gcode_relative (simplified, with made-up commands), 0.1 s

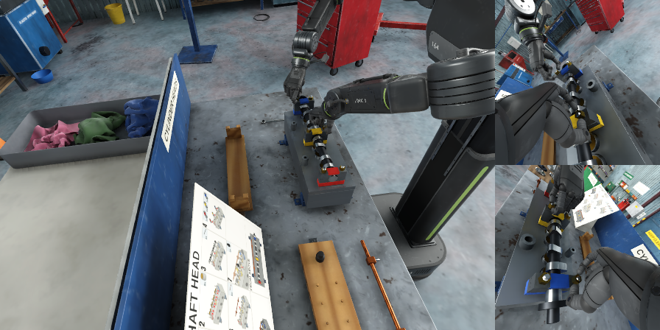R 498 -178 180, 0 -1 -100, 56 83 -1, 10, tips 13 23 90, 15 56 92, 5 36 56, -8 33 50, -18 33 45. L 450 1 180, 1 1 -100, -18 98 1, 10, tips 15 -23 90, 15 -56 92, 6 -36 59, -8 -33 52, -18 -33 47. Base. Camera 710 674 773, 0 -68 -73, -99 9 -9

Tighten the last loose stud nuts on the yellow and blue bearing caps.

T1 G91 G1 X0.1 Y-0.2 Z-0.5 A0.2 B-0.1 C9.9 S10.6
T1 M100 (middle) 0.0 -0.2 1.2
T1 M100 (little) -0.4 0.2 1.1
T2 G91 G1 X-0.3 Y-0.2 Z-0.2 A0.1 B0.0 C9.9 S10.2
T2 M100 (ring) 0.2 0.0 1.4
